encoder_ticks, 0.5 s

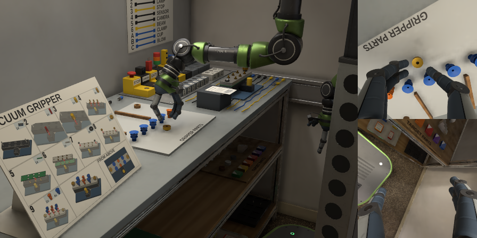R joints 14 -34 74 14 -48 16, 147 -236 720, 44 -24 -87, 64 -60 49, 126, tips 0 -75 146, 12 74 147, -12 74 147. L joints 25 -7 96 -34 -66 -120, 401 432 925, 0 0 -100, 22 97 0, 35, tips 0 27 145, 12 -26 147, -12 -25 147. Torso joints 823. Base. Camera -614 1408 1440, 65 -67 -35, -71 -70 1
2204,1660,2895,2203,1501,2224,126,0,-75,146,12,74,147,-12,74,147,2331,1972,3144,1663,1292,678,35,0,27,145,12,-26,147,-12,-25,147,823,0,0,2048

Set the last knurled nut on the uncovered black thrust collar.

2203,1660,2895,2203,1501,2226,126,0,-75,146,12,74,147,-12,74,147,2332,1978,3097,1652,1327,702,35,0,27,145,12,-26,147,-12,-25,147,823,0,0,2048
